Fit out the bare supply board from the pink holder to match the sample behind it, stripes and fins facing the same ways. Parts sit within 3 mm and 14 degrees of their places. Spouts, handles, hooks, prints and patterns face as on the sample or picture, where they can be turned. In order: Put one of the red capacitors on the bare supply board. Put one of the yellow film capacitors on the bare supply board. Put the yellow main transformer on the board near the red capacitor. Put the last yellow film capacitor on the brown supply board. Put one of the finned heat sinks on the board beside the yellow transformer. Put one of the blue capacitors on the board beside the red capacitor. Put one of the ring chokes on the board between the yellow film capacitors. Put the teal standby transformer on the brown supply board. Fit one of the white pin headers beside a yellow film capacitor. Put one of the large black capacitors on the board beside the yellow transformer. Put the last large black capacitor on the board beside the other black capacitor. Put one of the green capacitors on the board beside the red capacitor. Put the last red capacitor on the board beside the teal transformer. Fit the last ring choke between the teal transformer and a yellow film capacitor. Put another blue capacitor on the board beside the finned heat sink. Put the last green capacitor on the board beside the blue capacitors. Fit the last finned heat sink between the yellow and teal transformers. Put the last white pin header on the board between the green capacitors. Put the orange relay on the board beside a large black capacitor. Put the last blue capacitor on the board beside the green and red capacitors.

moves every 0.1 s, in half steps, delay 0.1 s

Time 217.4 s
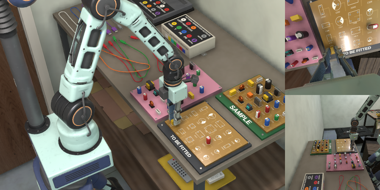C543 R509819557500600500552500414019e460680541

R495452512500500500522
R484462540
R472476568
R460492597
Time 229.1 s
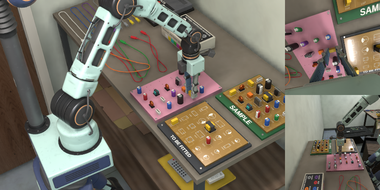C543 R528819592501600500552500414025e470692559

R504478430
R506490407
R505498414499500503500
R505500432
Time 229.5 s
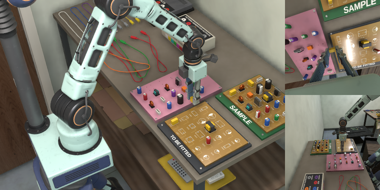C543 R529815576501600501551500414025e468687552

R503504462
R501508484
R499512498
R500514500
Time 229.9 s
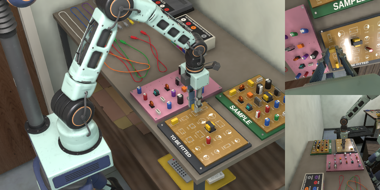C543 R529816569500600500552500414025e469686548

R500510500
R500504500
hold
hold
R501504502
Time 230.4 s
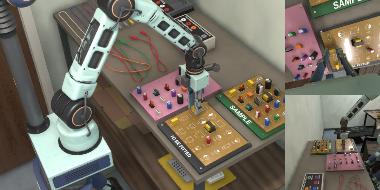C543 R529818569500600500552500414025e470687548

R501508502
R500510500
R500510500
R500510500
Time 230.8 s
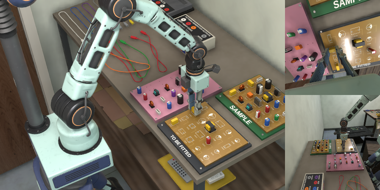C543 R529820569500600500551500414025e471687549

R500508500
R500504500
hold
hold
R500502500500500500510
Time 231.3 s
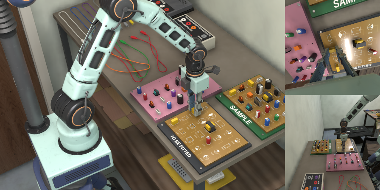C543 R529821569500600500551500414025e471688549

R500500500500500500508
hold
hold
hold
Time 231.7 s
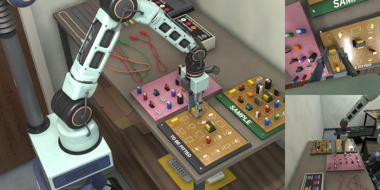C543 R529821569500600500551500414033e471688549

hold
R500488500
R500474500
R500464500
R499460503500500500506
